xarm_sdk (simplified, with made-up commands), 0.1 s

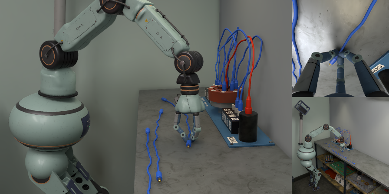R 469 -361 15, -1 -10 -99, 99 -14 1, 0, tips 0 -14 146, 3 3 146, -5 4 142. Base. Camera 331 -1387 432, 0 97 -25, 100 -1 -5
arm.set_servo_cartesian([468.8, -360.6, 14.8, 179.5, 6.0, 81.7])
arm.set_gripper_position(1)
arm.move_thumb(0.0, -13.5, 145.9)
arm.move_index(3.2, 2.5, 146.4)
arm.move_middle(-5.2, 3.9, 142.0)
base.move(0.0, 0.0, 0.0)

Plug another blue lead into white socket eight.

arm.set_servo_cartesian([468.2, -361.4, 19.3, 179.6, 6.1, 81.8])
arm.set_gripper_position(257)
arm.move_thumb(0.0, 19.7, 121.6)
arm.move_index(-34.7, -20.3, 101.8)
arm.move_middle(24.7, -14.0, 111.1)
